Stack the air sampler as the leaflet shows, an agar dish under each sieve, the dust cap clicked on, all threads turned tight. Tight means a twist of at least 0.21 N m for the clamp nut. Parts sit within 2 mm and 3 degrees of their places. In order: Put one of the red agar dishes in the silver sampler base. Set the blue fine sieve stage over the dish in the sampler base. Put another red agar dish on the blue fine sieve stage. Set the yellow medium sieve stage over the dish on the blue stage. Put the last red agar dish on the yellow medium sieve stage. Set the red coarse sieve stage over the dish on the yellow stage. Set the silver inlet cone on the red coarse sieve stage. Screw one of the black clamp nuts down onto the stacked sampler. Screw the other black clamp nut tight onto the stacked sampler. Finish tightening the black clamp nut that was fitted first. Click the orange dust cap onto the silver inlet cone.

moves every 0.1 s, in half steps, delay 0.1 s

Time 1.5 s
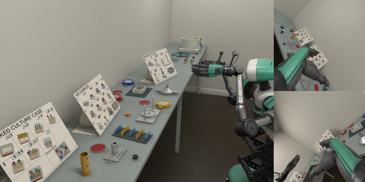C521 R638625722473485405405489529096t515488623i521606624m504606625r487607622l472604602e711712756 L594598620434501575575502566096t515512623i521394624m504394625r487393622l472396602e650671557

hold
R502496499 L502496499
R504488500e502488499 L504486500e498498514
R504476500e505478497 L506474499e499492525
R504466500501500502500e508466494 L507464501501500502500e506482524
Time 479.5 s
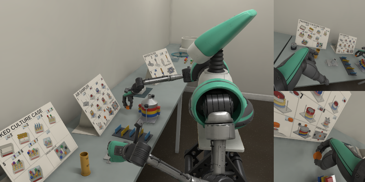C521 R483679653500600500429500571022t515527624i525564626m507564625r491541558l479541552e585620642 L484640466515557581598500481068t515509624i515397625m506456574r490460566l479461560e571658428

R541402496
R551406497t505535486r500501499
R562416495t504534486m500485493r500502499
R573424494
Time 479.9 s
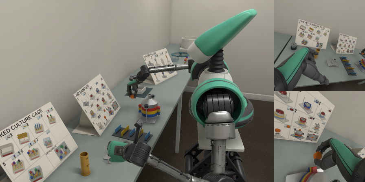C521 R494657652500600501429499571022t516527624i523564626m505564625r490542556l478542551e598602646 L484640466515557581598500481068t515509624i515397625m506456574r490460566l479461560e571658429

R583438495
R594458492500500500500
R589480493
R574498496
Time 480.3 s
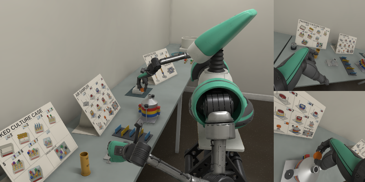C521 R511649651500600501429499571022t516527624i523564626m505564625r490543556l478542551e610583645 L484640466515557581598500481068t515509624i515397625m506456574r490460566l479461560e571658429

R552508499
R529510500
R513506501
R506502501
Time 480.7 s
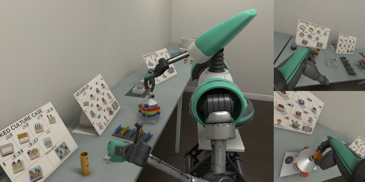C521 R521650650500600500429500571022t516527624i523564626m505564625r490543556l478542551e619571639 L484640465515557581598500481068t515509624i515397625m506456574r490460566l479461560e571658429

hold
R500500500
Rt502534486
hold
hold
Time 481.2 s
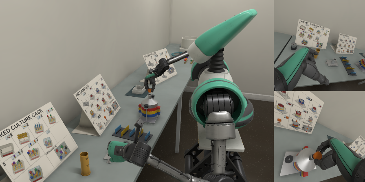C521 R521650650500600500429500571022t515527624i523564626m505564625r490543556l478542551e619571639 L484640465515557581598500481068t515509624i515397625m506456574r490460566l479461560e571658429

R496502498
R493506497
R494518499
R497530499
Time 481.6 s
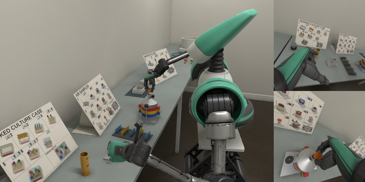C521 R520651650500600500429500571022t514527624i523564626m505564625r490543556l478542551e618572640 L484640466515557581598500481068t515509624i515397625m506456574r490460566l479461560e571658429

R499528498
R500518500
hold
hold
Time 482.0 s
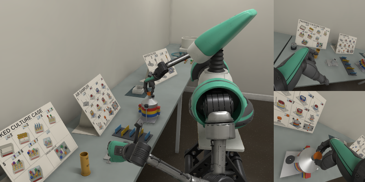C521 R520656650500600500429500571022t514527624i523564626m505564625r490543556l478542551e617574641 L484640466515557581598500481068t515509624i515397625m506456574r490460566l479461560e571658429

hold
R500502500
R500504500
hold
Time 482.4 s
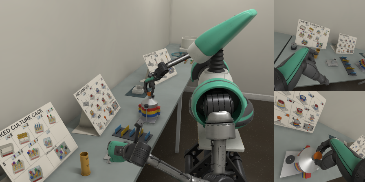C521 R520656650500600500429500571022t514527624i523564626m505564625r490543556l478542551e616574641 L484640466515557581598500481068t515509624i515397625m506456574r490460566l479461560e571658429

hold
R500500500
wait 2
R500506500
R500512500
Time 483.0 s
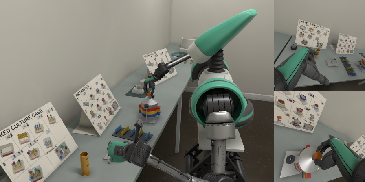C521 R520657650500600500429500571022t514527624i523564626m505564625r490543556l478542551e616574641 L484640466515557581598500481068t515509624i515397625m506456574r490460566l479461560e571658429

R500516500
R500514500
R500512500
Rt503527491i498485495m500489495
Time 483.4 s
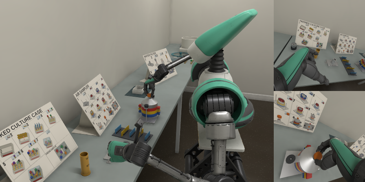C521 R520659650500600500429500571022t513527624i523564626m505564625r490543556l478542551e616575641 L484640465515557581598500481068t515509624i515397625m506456574r490460566l479461560e571658429

R501512502t501509498i499495499m500496499
Rt500499500i500501500m500501500
Rt500499500i500501500
Rt500499500i500502500m500502500
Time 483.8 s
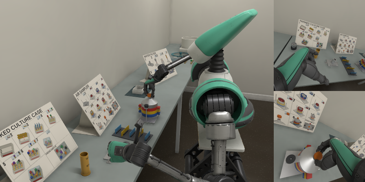C521 R520660650500600500429500571026t513525624i523565626m505566625r490543556l478542551e615575642 L484640465515557581598500481068t515509624i515397625m506456574r490460566l479461560e572658429

Rt501499500i500502500m500502500
Rt501496500i500507500m500505500r500499501l500499501
Rt502495500m501505501r500500503
Rt501497500m501504500r500499504l501498505
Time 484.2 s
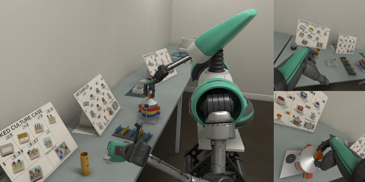C521 R520661650500600500429500571035t514521624i524571626m505570625r490542557l478541552e615576642 L484640465515557581598500481068t515509624i515397625m506456574r490460566l479461560e571658429

Rt501500500m501502500r500498507l501499504
hold
Rr500499504l500500502
R500498500r500500502
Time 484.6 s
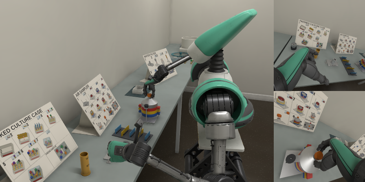C521 R520661650500600500429500571037t515521624i524573626m506572625r490540564l479540556e615576642 L484640466515557581598500481068t515509624i515397625m506456574r490460566l479461560e571658429

R499486498r500500502l500500502
R499474498l500500502
R502470499
R502474499
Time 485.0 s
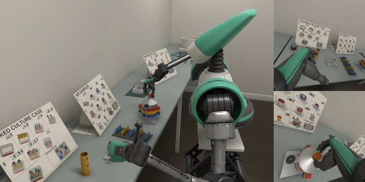C521 R520657650500600500429500571037t515521624i524573626m506572625r490540566l478540558e616575641 L484640466515557581598500481068t515509624i515397625m506456574r490460566l479461560e571658429

R500484500l501500501
R500494500
hold
hold
Rt500505500i500493499m500495500
